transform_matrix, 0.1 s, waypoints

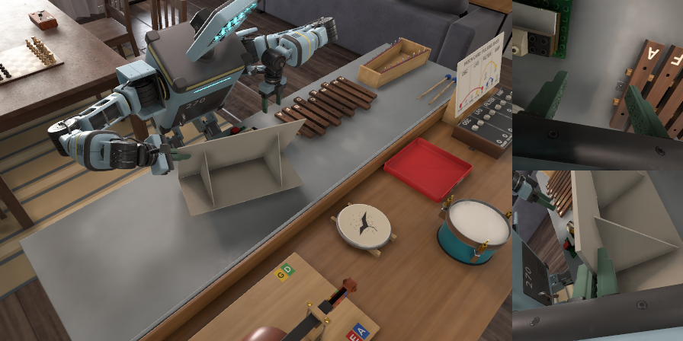R 488 -302 249, -2 86 -51, 84 -26 -48, 3. L 336 180 137, -1 1 -100, -11 99 1, 70. Base. Camera 1293 -659 1039, -55 44 -71, 62 79 0
right matrix: 0.547 0.837 -0.021 0.488 0.436 -0.262 0.861 -0.302 0.715 -0.480 -0.508 0.249; gripper: 0.003
left matrix: -0.993 -0.115 -0.007 0.336 -0.115 0.993 0.009 0.180 0.006 0.010 -1.000 0.137; gripper: 0.070
base: 0.000 0.000 0.000

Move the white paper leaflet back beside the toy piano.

right matrix: 0.427 0.874 -0.230 0.531 0.543 -0.044 0.839 -0.214 0.723 -0.483 -0.493 0.250; gripper: 0.001
left matrix: -0.993 -0.116 -0.006 0.336 -0.116 0.993 0.008 0.180 0.005 0.009 -1.000 0.137
